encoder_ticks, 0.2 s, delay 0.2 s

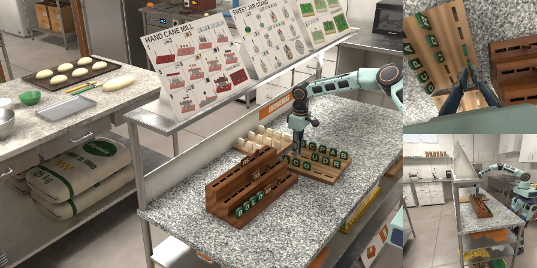R joints 48 65 53 72 -51 67 4, 605 -215 96, 0 1 -100, -5 100 1, 15. Torso joints 435. Base. Camera -120 1228 1046, 58 -66 -48, -76 -65 -4
2599,2790,2654,2864,1463,2814,2093,15,435,0,0,2048

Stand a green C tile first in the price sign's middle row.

2597,2793,2648,2869,1458,2803,2095,15,435,0,0,2048
